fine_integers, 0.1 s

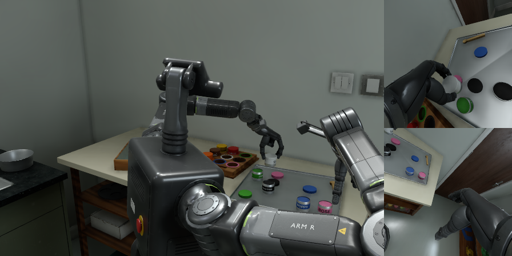R 416 -186 232, 0 0 -100, 94 34 0, 96, tips 15 -12 123, 21 106 124, 4 106 125, -13 107 122, -28 104 102. L 556 359 108, 0 0 -100, -100 9 0, 44, tips 15 -16 124, 24 -76 125, 7 -76 126, -10 -43 56, -22 -42 51. Base. Camera -222 -781 646, 34 89 -29, 93 -36 -1
41596,-18590,23165,18005,25736,39,9600,1494,-1205,12306,2112,10565,12424,395,10633,12532,-1255,10668,12163,-2815,10436,10223,55607,35866,10763,-21145,23228,-32,4446,1523,-1636,12445,2439,-7557,12540,659,-7606,12551,-980,-4264,5559,-2200,-4193,5059,0,0,0

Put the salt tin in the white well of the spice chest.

41610,-18608,23094,18015,25743,21,9600,1492,-1200,12307,2113,10562,12425,393,10631,12533,-1256,10666,12164,-2816,10434,10224,53652,41566,10728,-20744,23602,-31,2999,1727,-4315,11836,2280,-6276,12319,620,-6207,12147,-989,-4283,5532,-2129,-4114,5100,-20,1,-2
